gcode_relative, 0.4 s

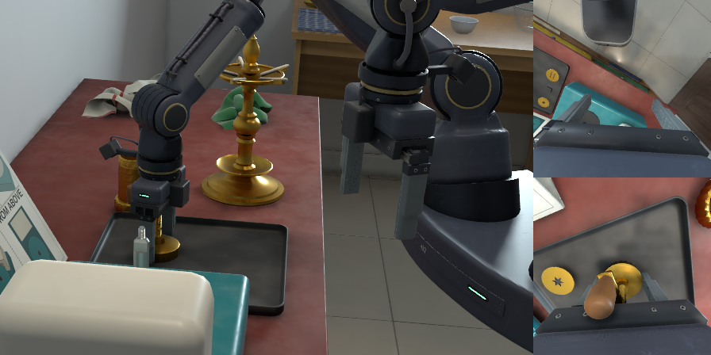R 516 -310 20, 0 0 -100, -64 -77 0, 68. L 417 156 281, 0 0 -100, 0 100 0, 110. Base. Camera 892 903 656, -39 -84 -37, -92 39 7

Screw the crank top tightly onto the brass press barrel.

T1 G91 G1 X0.0 Y-1.0 Z19.0 A0.1 B0.0 C0.2 S58.2
